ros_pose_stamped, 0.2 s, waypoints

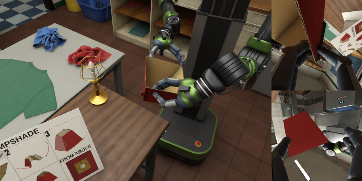R 357 -141 319, 84 50 -20, -52 85 -6, 118, tips 0 -68 146, 12 67 147, -12 67 146. L 572 -107 359, -8 -88 -46, 89 15 -44, 0, tips 0 6 144, 12 -6 146, -12 -6 146. Camera 1007 24 857, -61 -30 -74, -43 90 -1
right_pose: {position: {x: 0.3572, y: -0.1414, z: 0.3188}, orientation: {x: -0.228, y: 0.740, z: 0.150, w: 0.615}}
right_gripper: {position: 0.1178}
right_thumb: {thumb_x: 0.0000, thumb_y: -0.0682, thumb_z: 0.1455}
right_index: {index_x: 0.0115, index_y: 0.0668, index_z: 0.1470}
right_middle: {middle_x: -0.0115, middle_y: 0.0666, middle_z: 0.1465}
left_pose: {position: {x: 0.5725, y: -0.1073, z: 0.3593}, orientation: {x: 0.462, y: 0.718, z: -0.459, w: 0.243}}
left_gripper: {position: 0.0000}
left_thumb: {thumb_x: 0.0000, thumb_y: 0.0064, thumb_z: 0.1443}
left_index: {index_x: 0.0115, index_y: -0.0063, index_z: 0.1457}
left_middle: {middle_x: -0.0115, middle_y: -0.0062, middle_z: 0.1460}

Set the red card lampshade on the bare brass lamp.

right_pose: {position: {x: 0.3718, y: -0.1352, z: 0.3099}, orientation: {x: -0.217, y: 0.742, z: 0.169, w: 0.611}}
right_gripper: {position: 0.1179}
right_thumb: {thumb_x: 0.0000, thumb_y: -0.0680, thumb_z: 0.1452}
right_index: {index_x: 0.0115, index_y: 0.0672, index_z: 0.1469}
right_middle: {middle_x: -0.0115, middle_y: 0.0667, middle_z: 0.1468}
left_pose: {position: {x: 0.5981, y: -0.1152, z: 0.3746}, orientation: {x: 0.393, y: 0.734, z: -0.523, w: 0.182}}
left_thumb: {thumb_x: 0.0000, thumb_y: -0.0100, thumb_z: 0.1361}
left_index: {index_x: 0.0115, index_y: 0.0115, index_z: 0.1361}
left_middle: {middle_x: -0.0115, middle_y: 0.0097, middle_z: 0.1380}
